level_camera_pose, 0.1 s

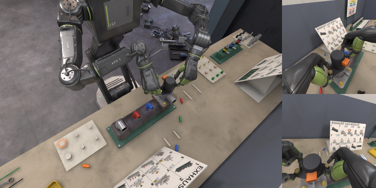R 126 608 398, 43 90 5, 10 0 -99, 9, tips 15 30 124, 15 65 126, 7 44 69, -10 40 61, -21 40 56. L 211 609 455, -43 90 -5, -11 0 99, 8, tips 16 -31 124, 15 -64 125, 6 -44 69, -9 -40 61, -21 -40 55. Base. Camera 821, 5 85 53, 100 -6 0
R531652350543590505510500401009t500500500i500500500m500500500r500500500l500500500 L553652364457590495489500599008t500500500i500500500m500500500r500500500l500500500 B500500500

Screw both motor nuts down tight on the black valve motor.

R532652349543590507515500401010t500499500m499499503r500500501l500500502 L553652364457590494485500599009t500501500m500501503r500500502l500500502
